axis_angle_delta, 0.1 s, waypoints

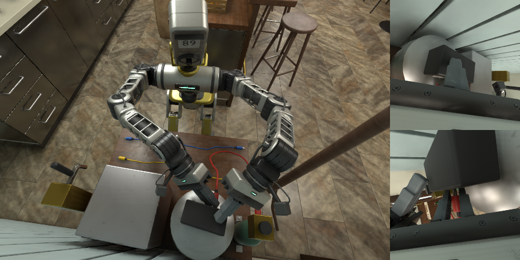R 623 131 292, 55 66 -51, -8 -57 -82, 16. L 661 149 342, 61 -55 -57, -16 -79 59, 0. Base. Camera 711 83 838, -51 -3 -86, -9 100 1

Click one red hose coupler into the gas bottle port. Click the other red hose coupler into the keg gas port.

right position: 0.4 0.2 -0.1; rotation: 0.47 -0.86 0.19 0.9; gripper: 0.0
left position: 0.5 0.0 -2.1; rotation: 0.51 0.86 -0.07 2.9; gripper: 0.0
base: 0.0 0.0 0.0
